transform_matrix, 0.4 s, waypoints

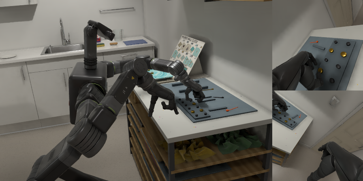R 340 -339 185, 0 1 -100, 100 0 0, 65, tips 15 -9 124, 15 99 126, 7 44 74, -10 40 66, -21 39 60. L 587 63 33, 0 0 -100, -93 37 0, 13, tips 17 -27 106, 17 -67 107, 6 -43 74, -10 -40 66, -21 -39 60. Base. Camera 181 -1267 645, 5 93 -36, 99 -9 -7
right matrix: 0.000 1.000 -0.004 0.340 1.000 0.000 0.007 -0.339 0.007 -0.004 -1.000 0.185; gripper: 0.065; thumb: 0.015 -0.009 0.124; index: 0.015 0.099 0.126; middle: 0.007 0.044 0.074; ring: -0.010 0.040 0.066; little: -0.021 0.039 0.060
left matrix: -0.369 -0.929 0.002 0.587 -0.929 0.369 0.000 0.063 -0.001 -0.002 -1.000 0.033; gripper: 0.013; thumb: 0.017 -0.027 0.106; index: 0.017 -0.067 0.107; middle: 0.006 -0.043 0.074; ring: -0.010 -0.040 0.066; little: -0.021 -0.039 0.060
base: 0.000 0.000 0.000

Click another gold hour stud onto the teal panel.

right matrix: 0.000 1.000 -0.003 0.340 1.000 0.000 0.006 -0.339 0.006 -0.003 -1.000 0.185; index: 0.015 0.103 0.125; ring: -0.010 0.040 0.065
left matrix: -0.369 -0.929 0.002 0.586 -0.929 0.369 0.000 0.065 -0.001 -0.002 -1.000 0.033; middle: 0.006 -0.043 0.073; little: -0.021 -0.040 0.060
